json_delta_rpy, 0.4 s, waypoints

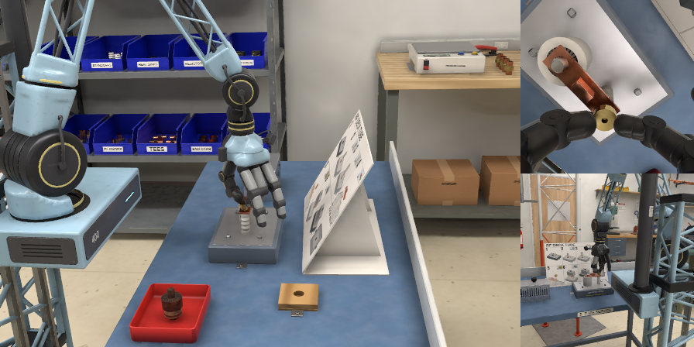R 431 218 925, -1 0 -100, 75 -66 -1, 16, tips 0 -23 159, 30 94 176, 0 16 160, -30 95 176. Camera 684 -1120 1520, -15 92 -36, 99 14 -4

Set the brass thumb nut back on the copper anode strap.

{"arm": {"position": {"x": -3.4, "y": -1.5, "z": -3.2}, "rotation": {"roll": -0.2, "pitch": -0.2, "yaw": -44.9}, "grip": 0.01, "thumb": {"thumb_x": 0.0, "thumb_y": 19.1, "thumb_z": -11.1}, "index": {"index_x": 0.0, "index_y": 0.1, "index_z": -0.1}, "middle": {"middle_x": 0.0, "middle_y": -27.8, "middle_z": -18.0}, "ring": {"ring_x": 0.0, "ring_y": -0.4, "ring_z": 0.2}}}
